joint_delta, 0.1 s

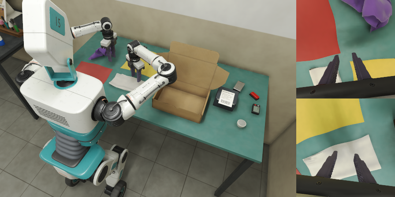R joints 104 30 -103 94 -81 80 -90, 496 -120 53, 6 3 -100, -46 -89 -5, 50. L joints 95 16 -87 63 93 -96 -42, 569 101 88, 0 0 -100, 100 1 0, 39. Torso joints 258. Base. Camera -360 -579 1018, 58 25 -77, 40 -91 1

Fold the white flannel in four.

R497488507503505509435500 B500500500
